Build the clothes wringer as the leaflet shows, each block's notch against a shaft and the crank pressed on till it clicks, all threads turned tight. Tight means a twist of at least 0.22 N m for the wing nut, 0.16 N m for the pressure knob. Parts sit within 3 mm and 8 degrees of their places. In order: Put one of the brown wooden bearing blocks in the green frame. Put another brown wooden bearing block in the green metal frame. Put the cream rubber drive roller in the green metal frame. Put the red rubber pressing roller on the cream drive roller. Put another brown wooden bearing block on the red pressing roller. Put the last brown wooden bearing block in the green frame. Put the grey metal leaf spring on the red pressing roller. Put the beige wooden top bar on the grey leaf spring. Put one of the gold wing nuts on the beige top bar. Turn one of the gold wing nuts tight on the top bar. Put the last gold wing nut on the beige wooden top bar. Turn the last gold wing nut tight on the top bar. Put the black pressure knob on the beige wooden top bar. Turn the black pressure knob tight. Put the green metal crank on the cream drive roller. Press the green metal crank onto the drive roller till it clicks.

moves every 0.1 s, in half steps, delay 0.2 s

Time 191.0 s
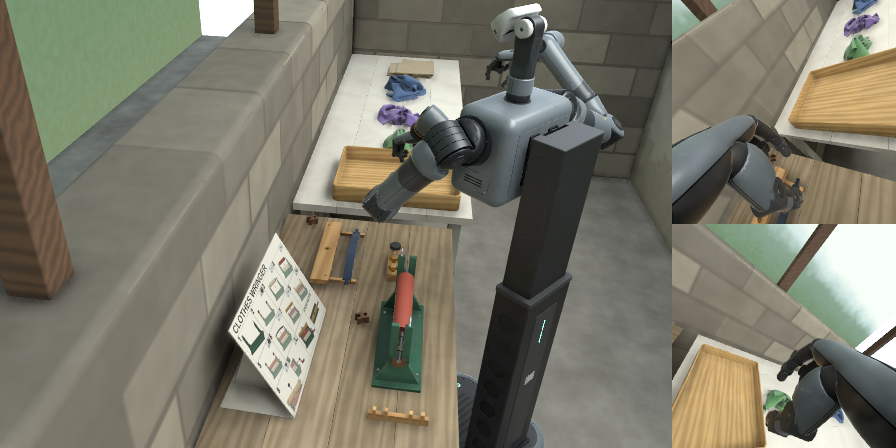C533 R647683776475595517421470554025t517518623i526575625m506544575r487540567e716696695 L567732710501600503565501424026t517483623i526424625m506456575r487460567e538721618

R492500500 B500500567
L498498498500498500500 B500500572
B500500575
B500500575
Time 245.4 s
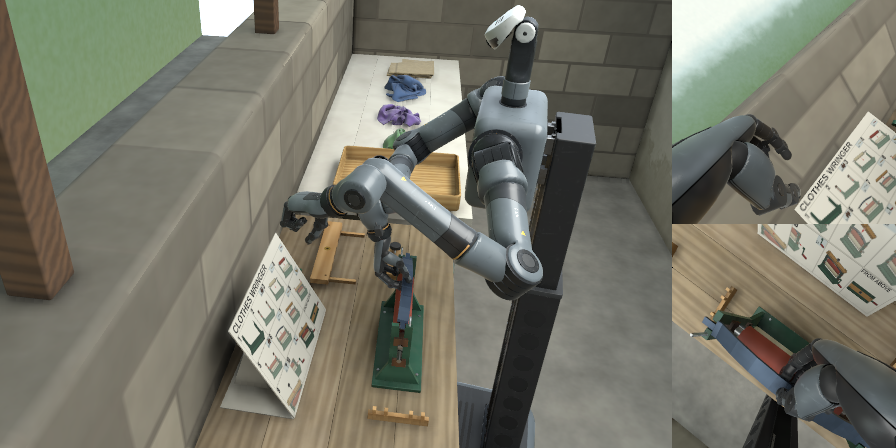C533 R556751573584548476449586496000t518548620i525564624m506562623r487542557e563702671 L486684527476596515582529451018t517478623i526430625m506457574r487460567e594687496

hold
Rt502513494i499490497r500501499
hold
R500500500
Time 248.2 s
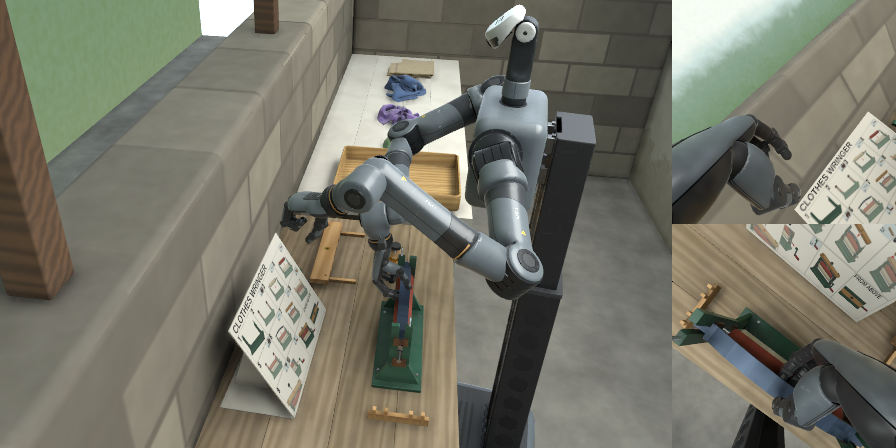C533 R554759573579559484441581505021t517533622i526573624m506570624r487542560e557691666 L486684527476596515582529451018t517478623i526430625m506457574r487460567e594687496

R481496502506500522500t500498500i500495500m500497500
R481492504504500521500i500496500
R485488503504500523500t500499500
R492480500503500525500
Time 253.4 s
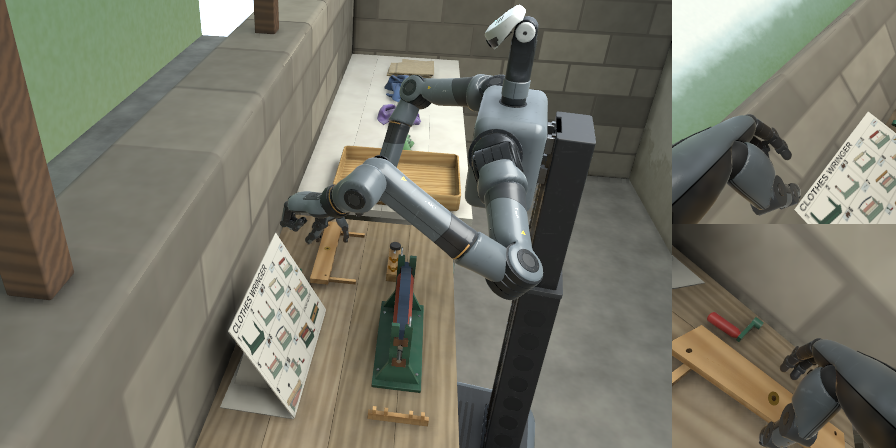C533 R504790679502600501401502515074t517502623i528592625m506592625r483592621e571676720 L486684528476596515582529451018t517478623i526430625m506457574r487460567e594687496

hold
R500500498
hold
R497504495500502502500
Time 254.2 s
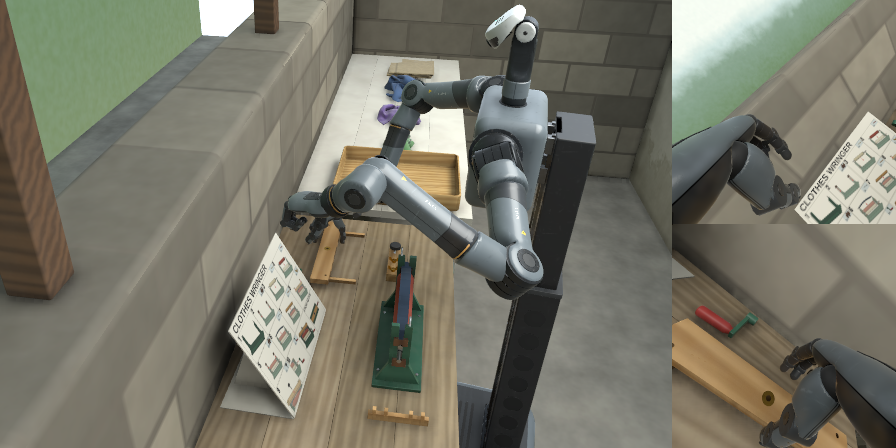C533 R502793681501600500401501516074t517502623i528592625m506592625r483592621e573680721 L486684527476596515582529451018t517478623i526430625m506457574r487460567e594687496

R496536497e499530484
R500528500e500522488
R502520500e502514492
R500510500
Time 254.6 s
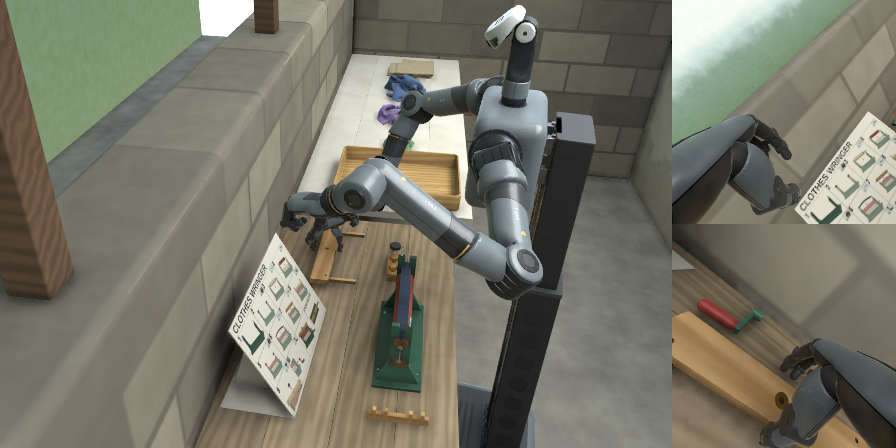C533 R500801680500600499401500516074t517502623i528592625m506592625r483592621e572687717 L486684527476596515582529451018t517478623i526430625m506457574r487460567e594687496

hold
hold
hold
R502498502t500507500i499493500m500494500r501494500
Rt500512500i499488500m500489500r501489500
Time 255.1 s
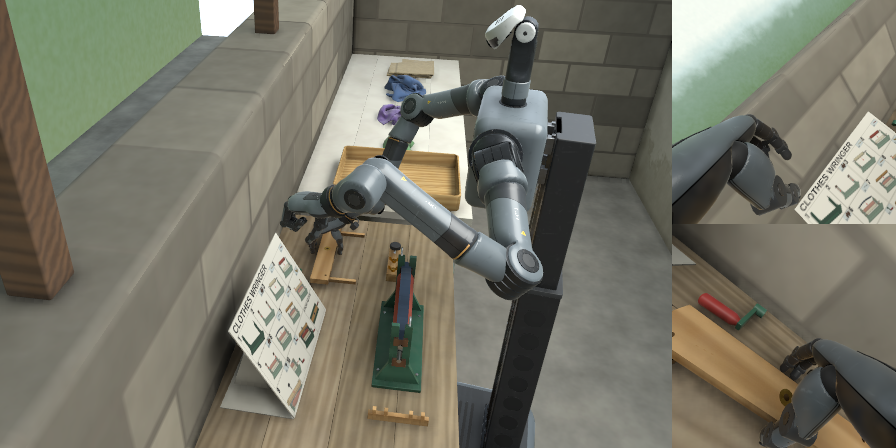C533 R500803679500600499401500516074t517502623i528592625m506592625r483592621e573689715 L486684527476596515582529451018t517478623i526430625m506457574r487460567e594687496

Rt500513500i499487500m500488500r501488500
Rt500512500i499488500m500488500r501488500
Rt500499500i500499500m500495500r500496500
Rt501512499i500495499m500499499r500499500
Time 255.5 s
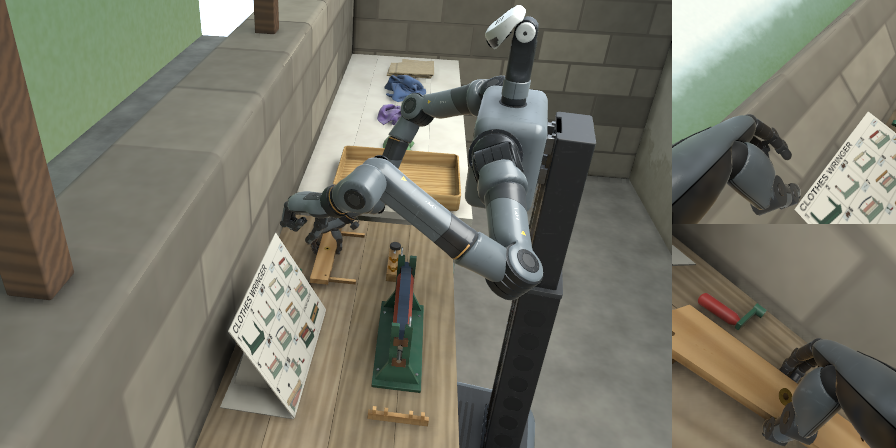C533 R501803680500600499401500516055t517510623i527582625m506583625r484583621e573689716 L486684527476596515582529451018t517478623i526430625m506457574r487460567e594687496

Rt502526496i499489498m500497498r500498499
R502500500t503536493i499484497m500494498r500496499
Ri499483498m500492499
Rt503535492i498480497m500489498
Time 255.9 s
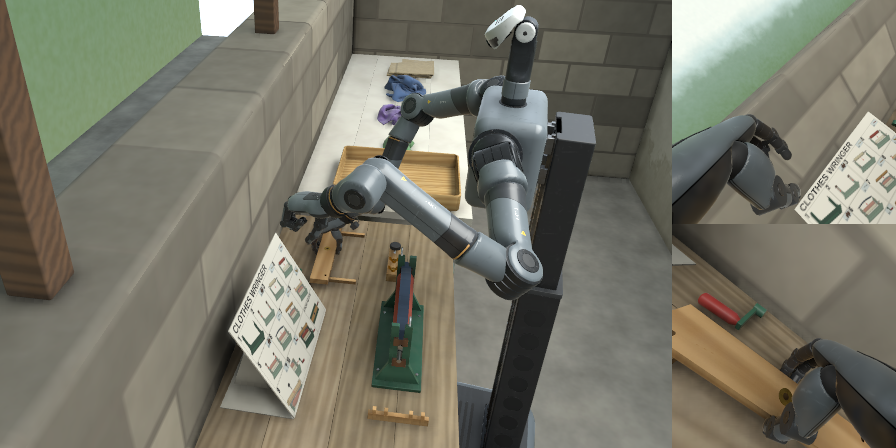C533 R501803680500600499401500516053t517511623i527580624m506581624r484581621e573689716 L486684527476596515582529451018t517478623i526430625m506457574r487460567e594687496

R500494502
R500488502
R498478500
R498470500
R500460500
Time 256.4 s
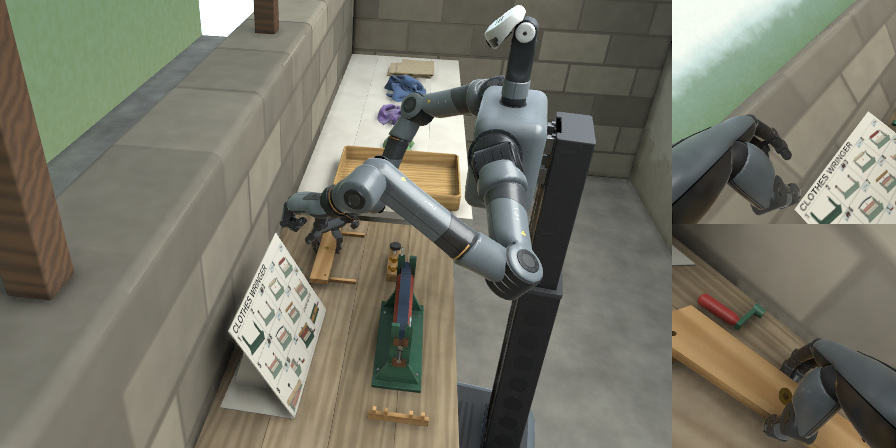C533 R501802680500600499401500516052t517512624i527580625m506581624r484581621e573688716 L486684527476596515582529451018t517478623i526430625m506457574r487460567e594687496

R502456500
R500458500e494462511
R500468500
R498482500
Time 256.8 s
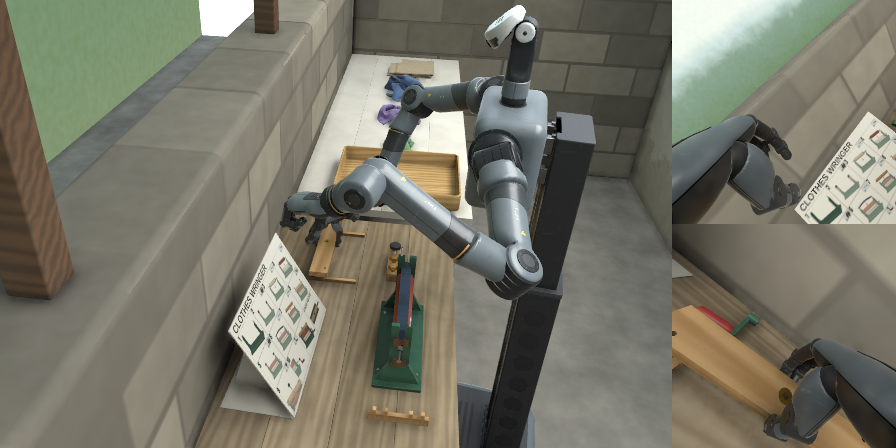C533 R501794680500600499401500516052t517512624i527580625m506581624r484581621e573682719 L486684527476596515582529451018t517478623i526430625m506457574r487460567e594687496

R500494500
hold
hold
R509484477
R516466452498502500500
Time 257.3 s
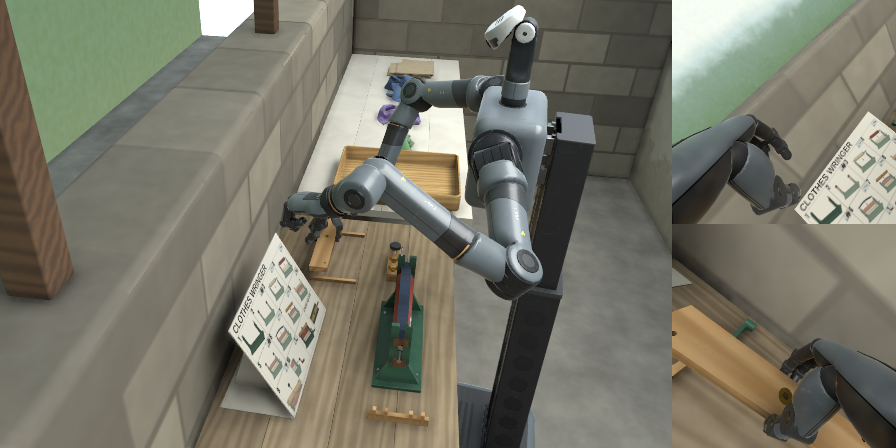C533 R501790680500600499401500516052t517512624i527580625m506581624r484581621e572678720 L486684527476596515582529451018t517478623i526430625m506457574r487460567e594687496

R520450431e482468490
R520442418500502500500e473464480
R518438410500502500500e472466476
R512436409498502498500e469468469
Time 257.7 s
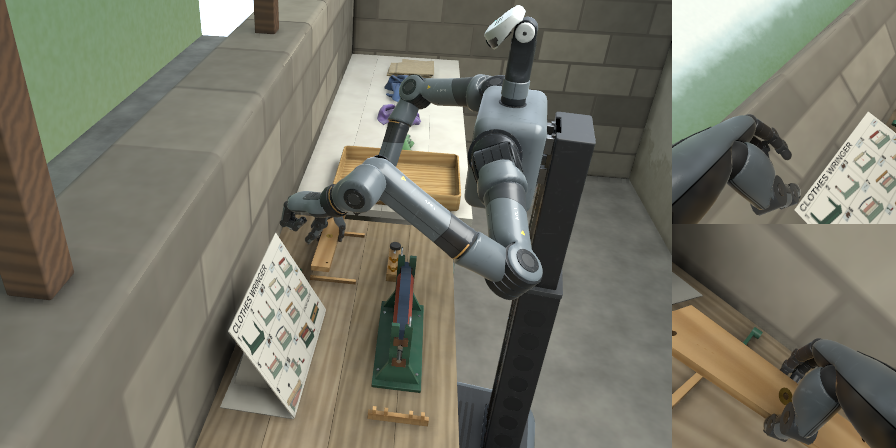C533 R503784671500600498401501517052t517512624i527580625m506581624r484581621e570675720 L486684528476596515582529451018t517478623i526430625m506457574r487460567e594687496

R504434409498502498500e469474463
R497434410500502500500e467472459
R492436409500502500500e467476453
R488440406500502500500e466480444
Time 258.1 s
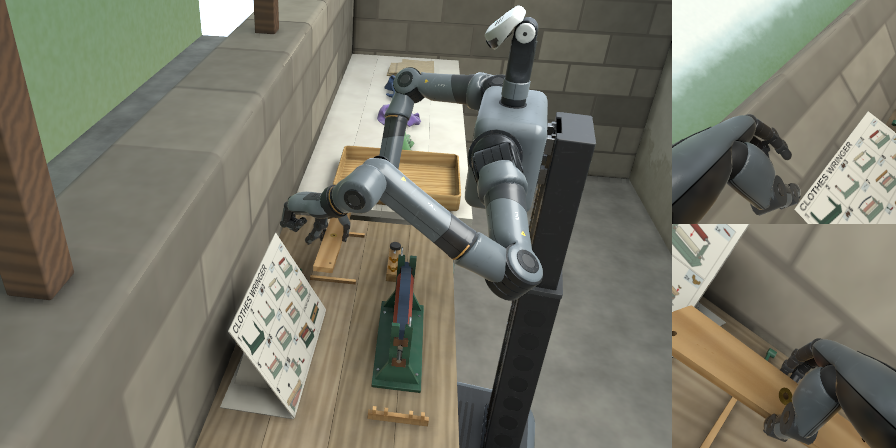C533 R506771652501600498402501519052t517512624i527580625m506581624r484581621e564668714 L486684527476596515582529451018t517478623i526430625m506457574r487460567e594687496

R482442405e467480439
R478446406500502500500e470484435
R476446406e473486431
R474446405e475488428
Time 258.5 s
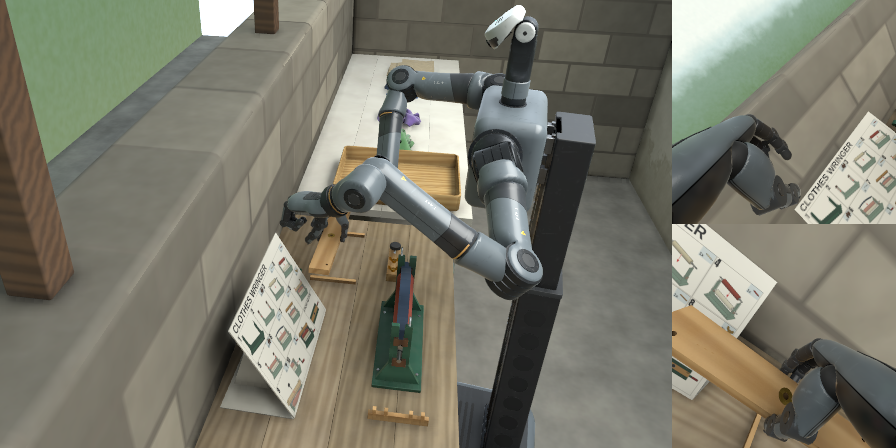C533 R504758632501600498402501520052t517512624i527580625m506581624r484581621e557663702 L486684527476596515582529451018t517478623i526430625m506457574r487460567e594687496

R471448407498500500500e480488427
R471450407e484486424
R471448407
R475452409500502502500
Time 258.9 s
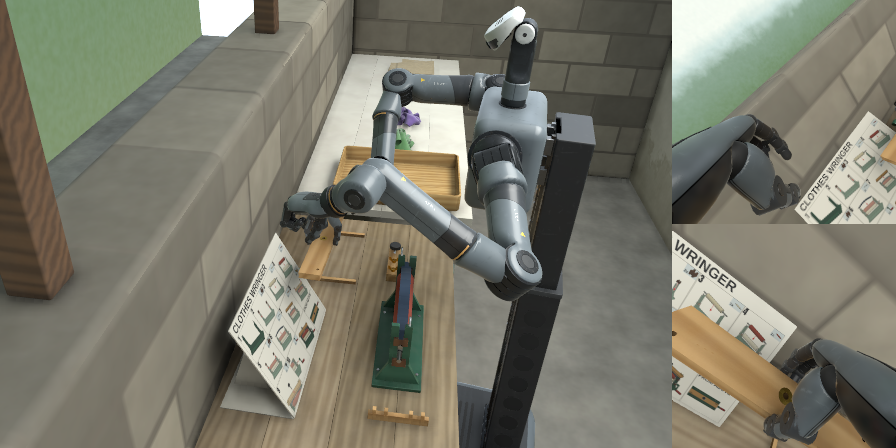C533 R498747612502600498402502521052t517512624i527580625m506581624r484581621e552661686 L485684527476596515582529451018t517478623i526430625m506457574r487460567e594687496

R480460427
R486470446
R491482474
R497492493
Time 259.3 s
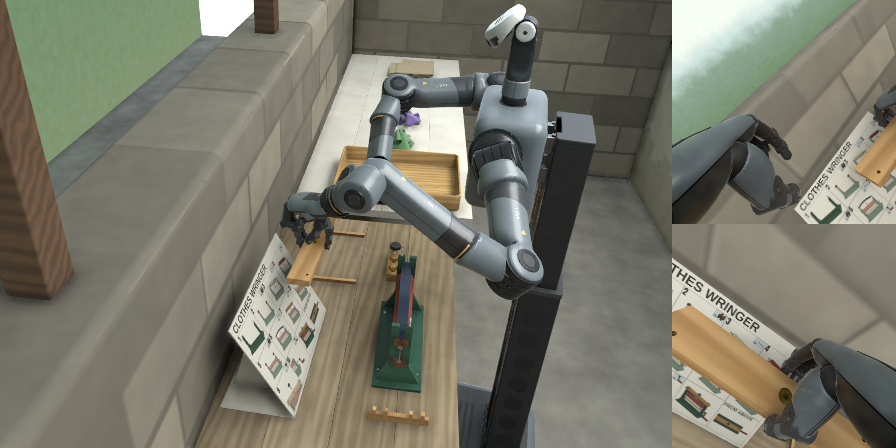C533 R493738593502600497402502522052t517512624i527580625m506581624r484581621e550660670 L486684527476596515582529451018t517478623i526430625m506457574r487460567e594687496

hold
hold
hold
hold
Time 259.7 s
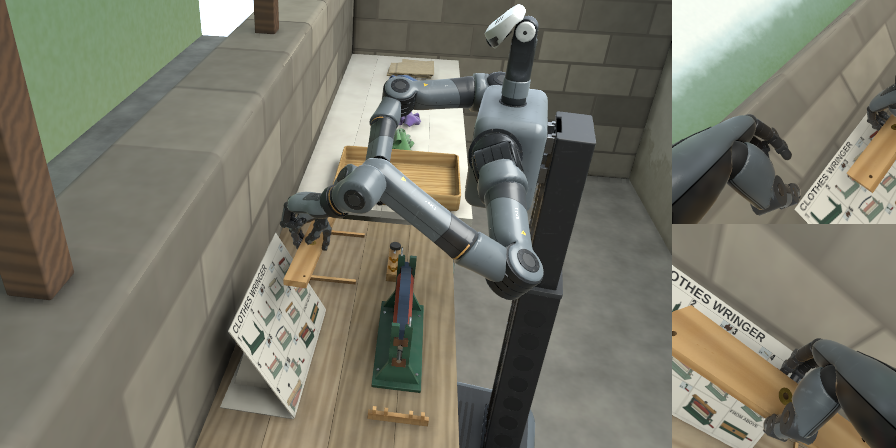C533 R492736589501600497402502522052t517512624i527580625m506581624r484581621e550660667 L486684527476596515582529451018t517478623i526430625m506457574r487460567e594687496

B496500505
B486500518
R504496499 L506498499 B472499537
R514492493 L516494493 B460498553
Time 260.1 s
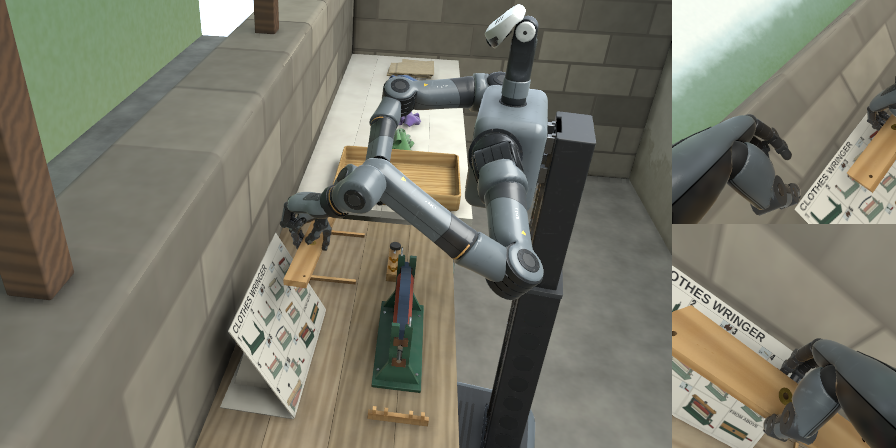C533 R492736589501600497402502522052t517512624i527580625m506581624r484581621e551660666 L486684527476596515583528451018t517478623i526430625m506457574r487460567e595687495

B453497561
L522494490 B453497559
L510496500 B459498550
B471499534
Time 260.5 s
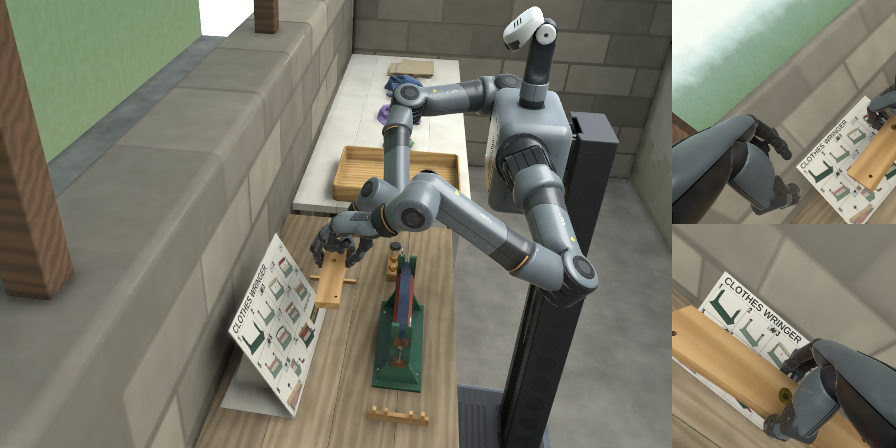C533 R512737566502600497400502508052t517512624i527580625m506581624r484581621e559660651 L514684504474596512589528463018t517478623i526430625m506457574r487460567e627687488

B485500514
R477506512 L475504513 B490500494
B480500477
L498500502 B465501464
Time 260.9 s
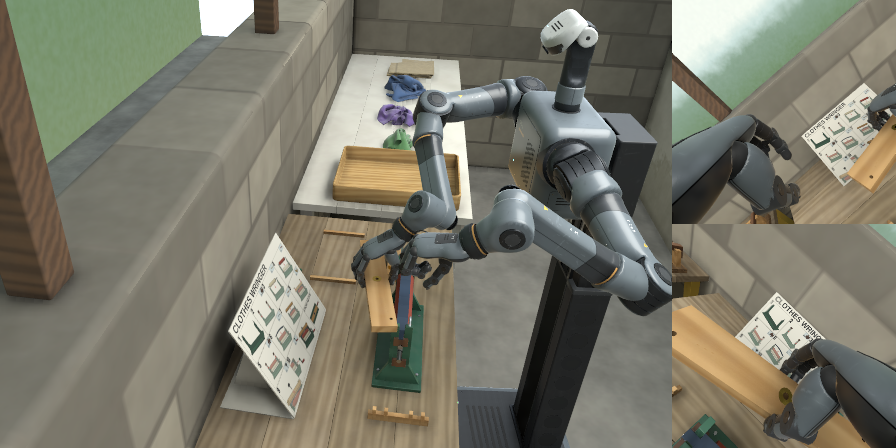C533 R533735550501600498400501496052t517512624i527580625m506581624r484581621e568660640 L543683488472595509592530474018t517478623i526430625m506457574r487460567e655687486

R520488500 B453502455
L534486503 B450502453
Rt502534492m500490498r500496500 B453502458
B464501468
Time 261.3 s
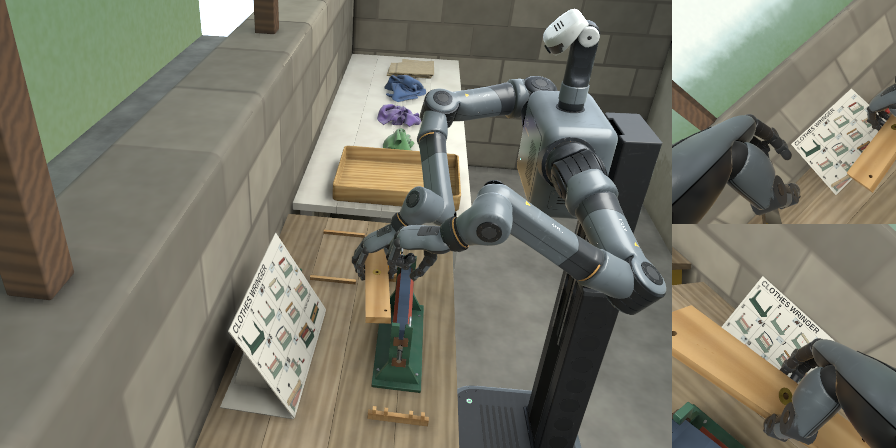C533 R536737562503600498400503506052t517512624i527580625m506581624r484581621e585660648 L539685499475596511589528465018t517478623i526430625m506457574r487460567e656687486

R484508499 L482510497 B480500482
R472516499 L468516496
hold
hold
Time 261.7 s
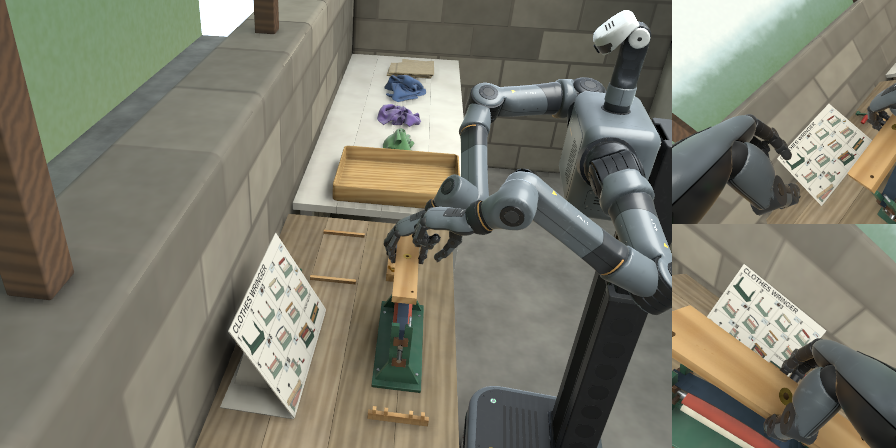C533 R554734572500600497401500516052t516512623i527580625m506581624r484582621e605660653 L552682510474595514585530456018t517478623i526430625m506457574r487460567e659687485

R512490500
hold
hold
hold
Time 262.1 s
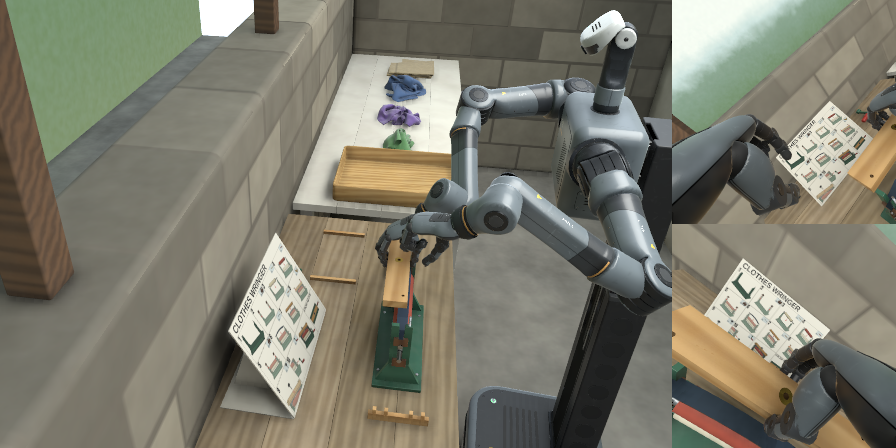C533 R550737572502600497401502516052t516512623i527580625m506581624r484582621e604660653 L547684510475596514585528456018t517478623i526430625m506457574r487460567e659687485

hold
hold
R506500501
R517522497
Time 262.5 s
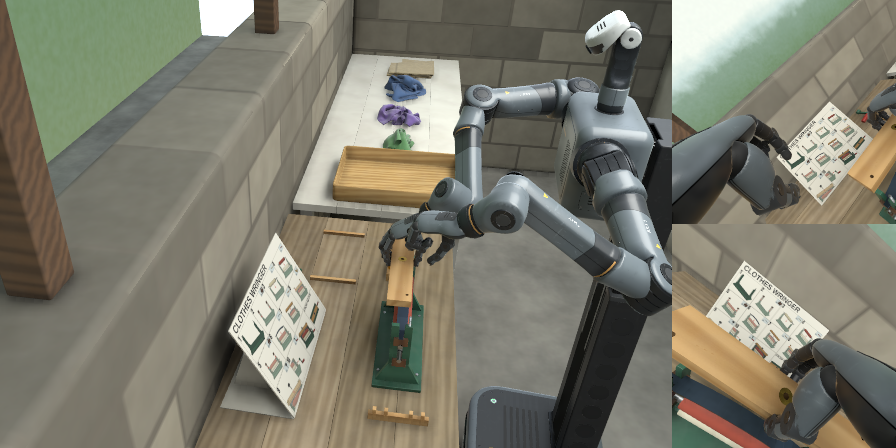C533 R551736572501600497401502516052t516512623i527580625m506581624r484582621e604660653 L548684509475596514585529457018t517478623i526430625m506457574r487460567e659687485

R524544492500498502500
R516536493
R502514498
hold
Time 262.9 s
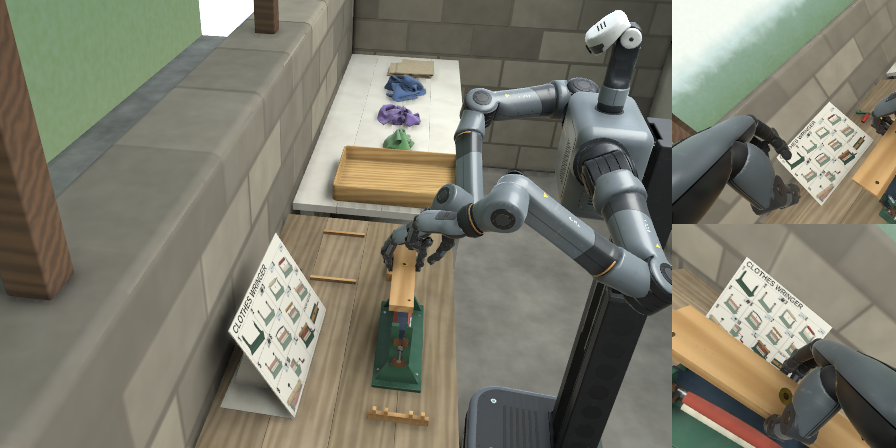C533 R553741571501600497401501515052t516512623i527580625m506581624r484582621e605663652 L549684510475596514585529456018t517478623i526430625m506457574r487460567e659687485

hold
hold
Rt504534492r500495499
R502496500
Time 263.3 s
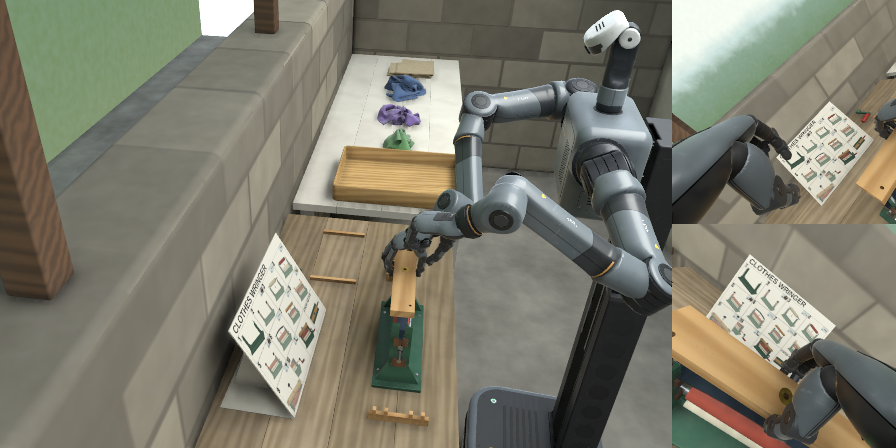C533 R553743571501600497401501515052t516512623i527580625m506581624r484582621e605664652 L548684510475596514585529456018t517478623i526430625m506457574r487460567e659687485

R502496500
hold
R502498500
hold
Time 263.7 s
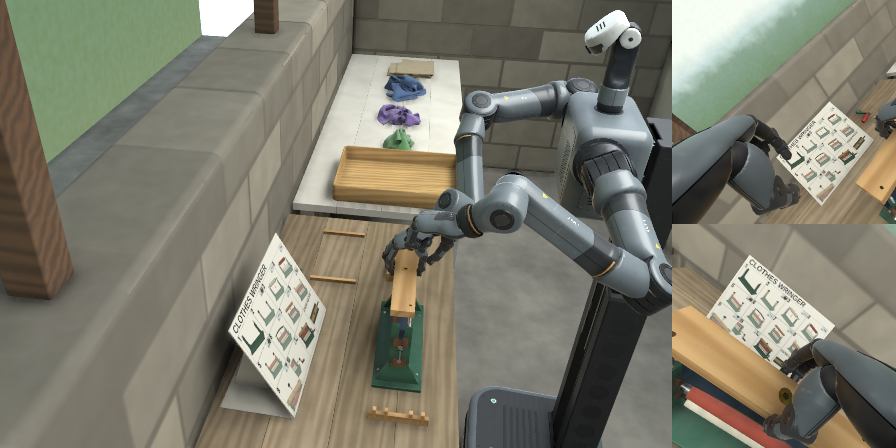C533 R554743571501600497401501515052t517512624i527580625m506581624r484581621e605664652 L548684510475596514585529456018t517478623i526430625m506457574r487460567e659687485

hold
R506512501502500498500
R509526504
R507520504502500500500
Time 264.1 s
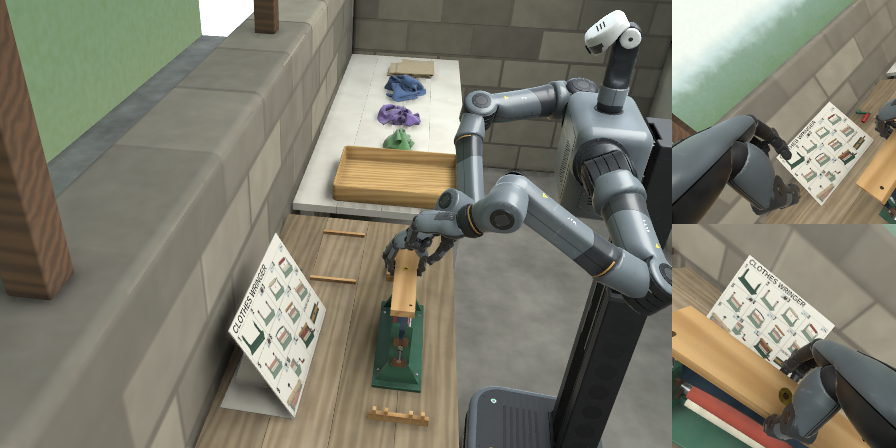C533 R554743571501600497401501515052t517512624i527580625m506581624r484581621e605664652 L549684510475596514585529456018t517478623i526430625m506457574r487460567e659687485

hold
hold
hold
R500498502
R500500502
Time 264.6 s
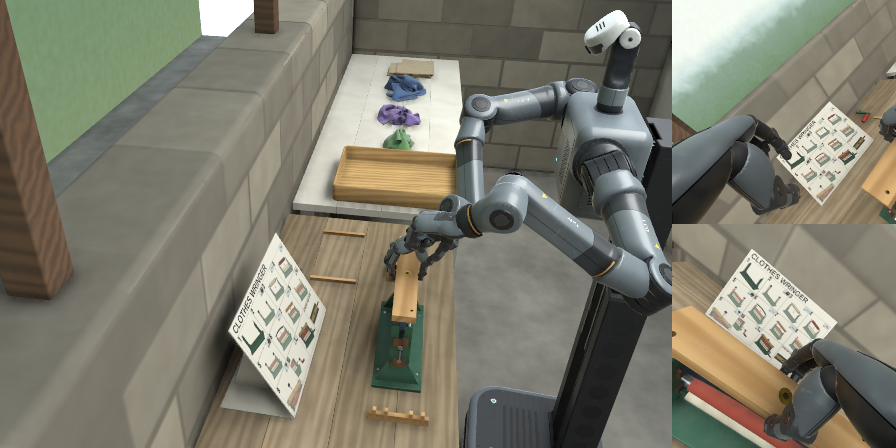C533 R555747572501600499401501515052t517512624i527580625m506581624r484581621e605666651 L548684510475596514585529456018t517478623i526430625m506457574r487460567e659687485

R500502502
R500504502
R500506500
R502506500e500500498
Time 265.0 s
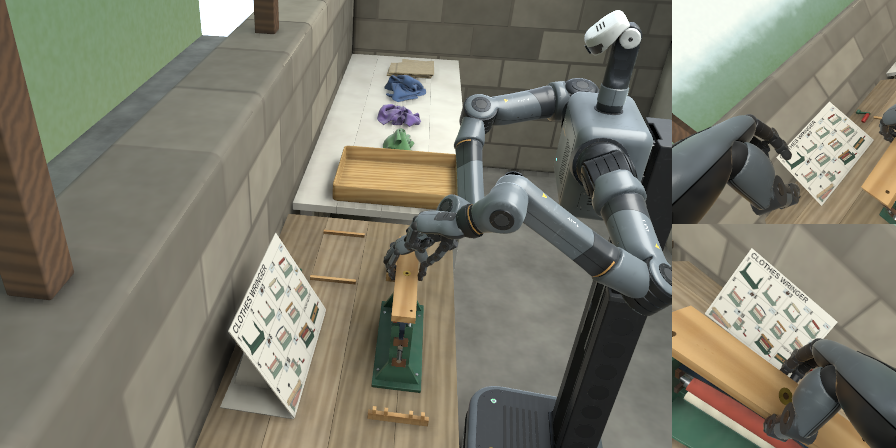C533 R555747572501600499401501515052t517512624i527580625m506581624r484581621e605667651 L548684510475596514585529456018t517478623i526430625m506457574r487460567e659687485

R502506500e500500498
R502506500e500502498
R502506500e501500496
R500504500
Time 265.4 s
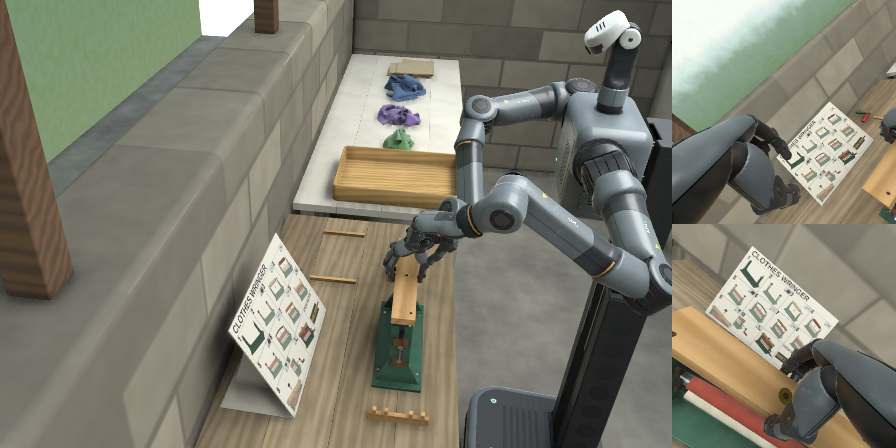C533 R555749572501600499401501515052t517512624i527580625m506581624r484581621e605667651 L548684510475596514585529456018t517478623i526430625m506457574r487460567e659687485

R500502500
hold
hold
hold
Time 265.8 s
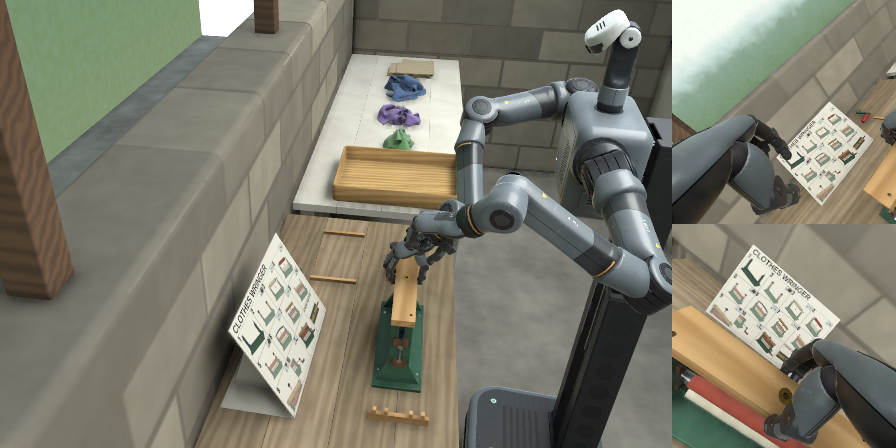C533 R555751572501600499401501515052t517512624i527580625m506581624r484581621e605668650 L548684510475596514585529456018t517478623i526430625m506457574r487460567e659687485

hold
Ri499480496r499496500
R500498502
hold
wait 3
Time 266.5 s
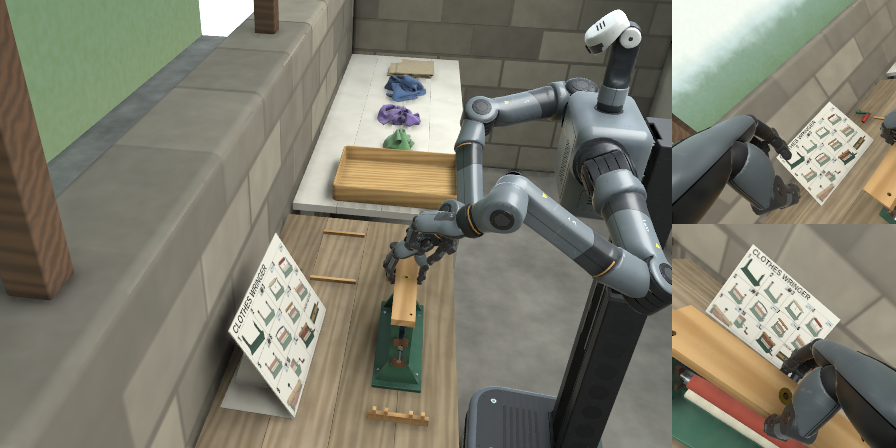C533 R555751572501600499401501515052t517512624i527580625m506581624r484581621e605668650 L548684510475596514585529456018t517478623i526430625m506457574r487460567e659687485

R500502500
R500504500
R502506500
R502508500
R502510500e500516498
R500508500e502522500
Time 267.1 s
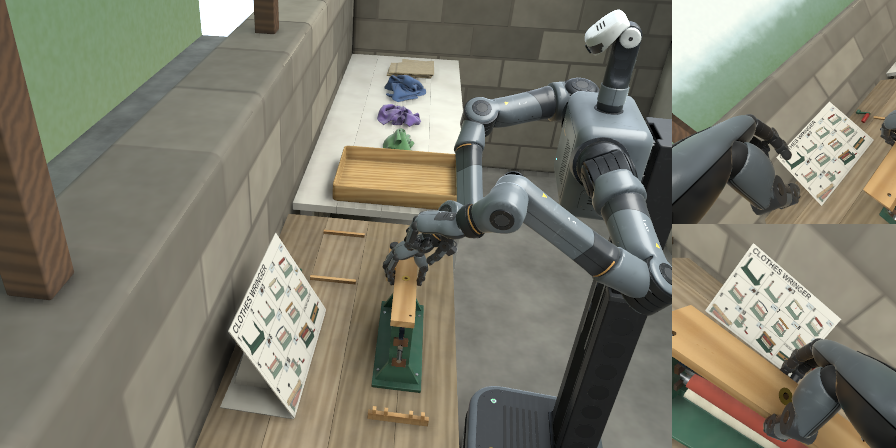C533 R555752572501600499401501515052t517512624i527580625m506581624r484581621e605668650 L548684510475596514585529456018t517478623i526430625m506457574r487460567e659687485

R500508500e502522500
R502506500e502520500
R502506500502500500500e504520501
Re504512503
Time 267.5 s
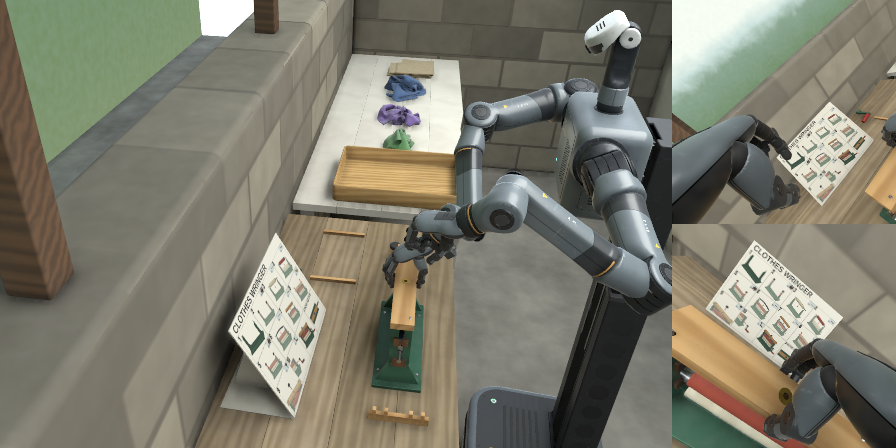C533 R555754572501600499401501515052t517512624i527580625m506581624r484581621e606672650 L548684510475596514585529456018t517478623i526430625m506457574r487460567e659687485

R502498500
hold
R500498500
hold
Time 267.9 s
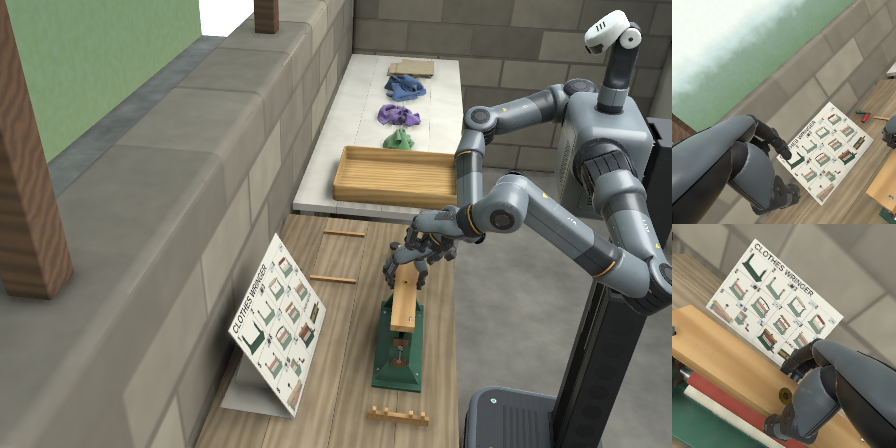C533 R555755572501600499401501515052t517512624i527580625m506581624r484581621e606675651 L549684510475596514585529456018t517478623i526430625m506457574r487460567e659687485

hold
Rr499496500
R502500500t503531494i499482497m500491499r499496500
Rt501514498i500492499m500496499r500498500
Rt500499500i500501500m500501500r500501500
Rt500499500e502508502
Rt500499500i500501500m500502500r500502500
Rt500499500i500502500m500502500r500503500
Rt500497500i500504500m500504500r500504500
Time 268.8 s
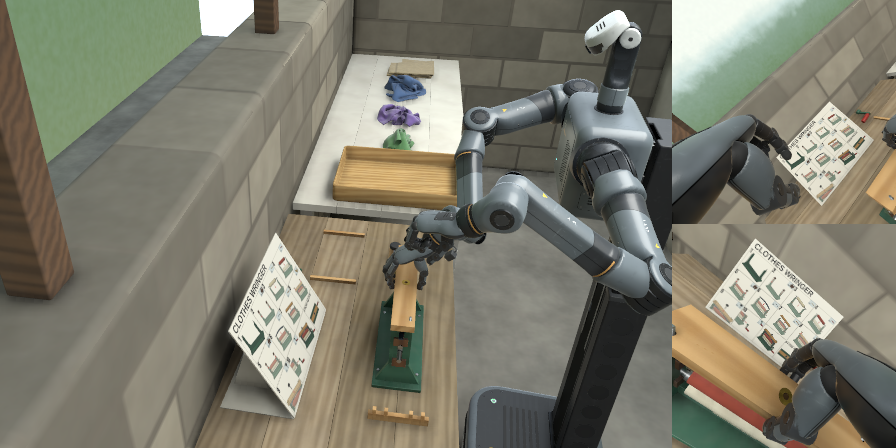C533 R555755572501600499401501515056t517510623i527582625m506582625r484583621e607676651 L549684510475596514585529456018t517478623i526430625m506457574r487460567e659687485

Rt500490500i501510500m500509500r499509500
Rt500491500
Rt500495500i500505500m500505500r500504500
hold
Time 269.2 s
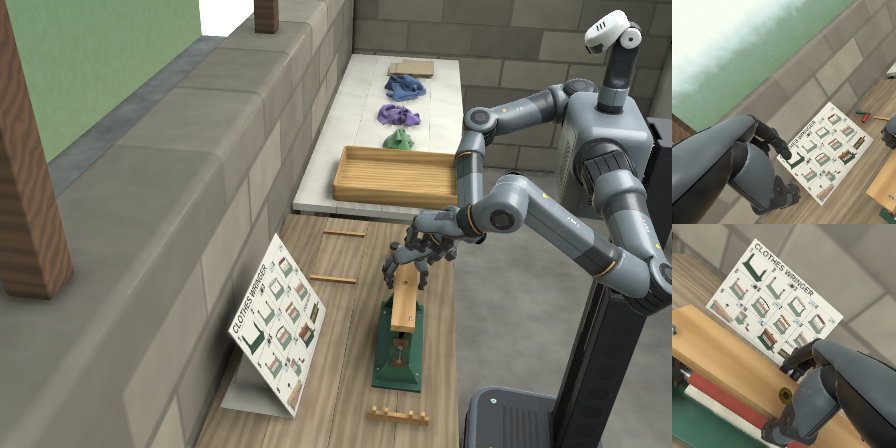C533 R555755572501600499401501515068t517504624i527589625m506589625r484589621e607676651 L549684510475596514585529456018t517478623i526430625m506457574r487460567e659687485

Rt500501500
Re503514505
hold
hold
hold
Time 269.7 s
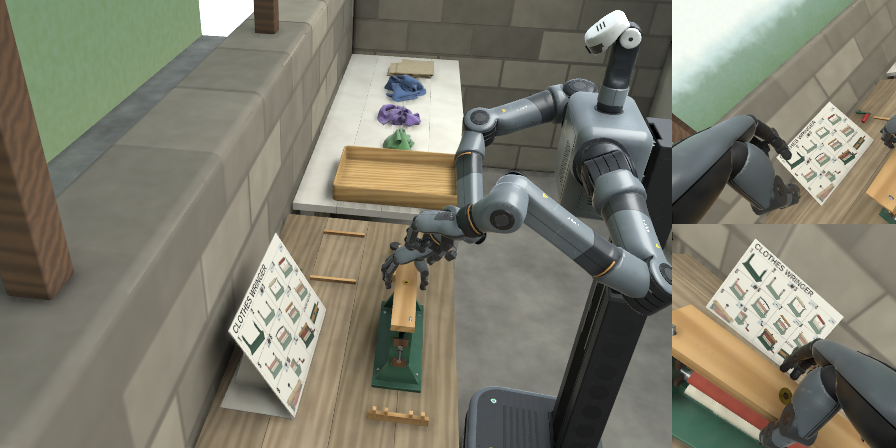C533 R555755572501600499401501515074t517501624i528592625m506592625r483592621e607677651 L549684510475596514585529456018t517478623i526430625m506457574r487460567e659687485

hold
R500494500
R500484500
R500466500
R500448500
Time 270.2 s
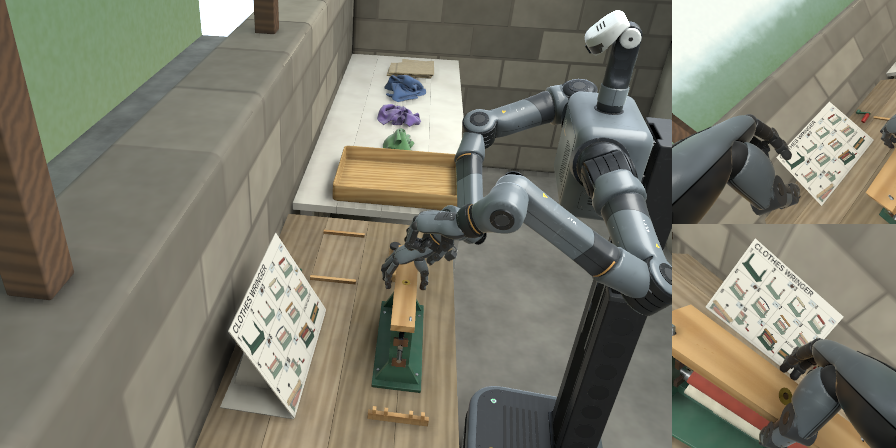C533 R555754572501600499401501515073t517501624i528592625m506592625r483592621e607678652 L549684510475596514585529456018t517478623i526430625m506457574r487460567e659687485

R500446502
R500454500
R500472500
hold
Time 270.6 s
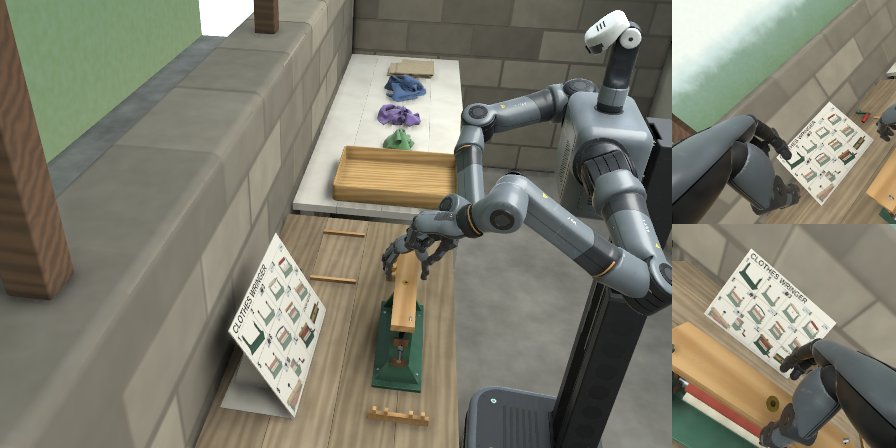C533 R555745572501600499401501515073t517501624i528592625m506592625r483591621e606673654 L549684510475596514585529456018t517478623i526430625m506457574r487460567e659687485

hold
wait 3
R500500502
Re498496498
hold
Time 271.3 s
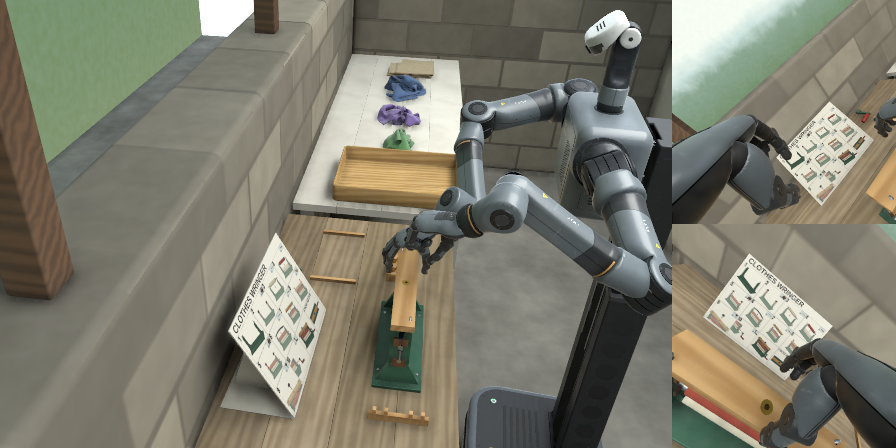C533 R555741572501600499401501515073t517501624i528592625m506592625r483591621e605672654 L549684510475596514585529456018t517478623i526430625m506457574r487460567e659687485

R500500500
hold
R502500509 L498502508t500505500i500495500
R504496531 L493516525500498500500t500506500i500494500
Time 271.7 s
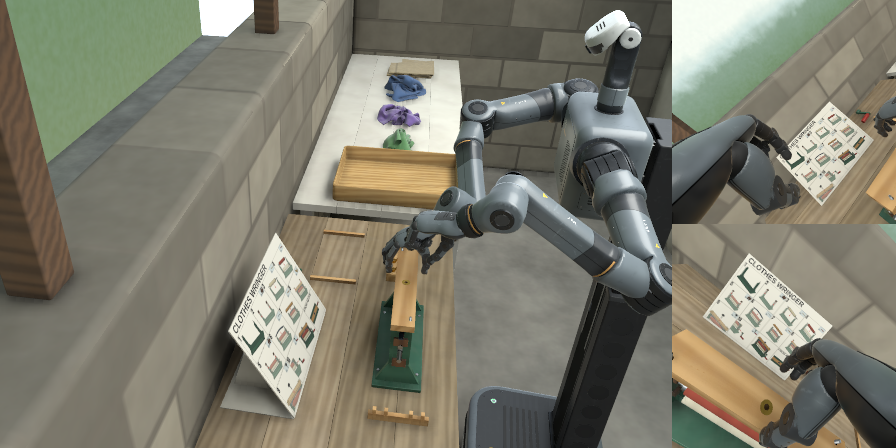C533 R555741572501600499401501515073t517501624i528592625m506592625r483591621e605671654 L549684510475596514585529456018t517478623i526430625m506457574r487460567e659687485

R506490560e494486560 L488530549498494498500
R509486587e499480589 L482542570497492495500
R514484605500498502500e504476603 L479548586496492497500
R515484609e514478607 L478552589498492498500
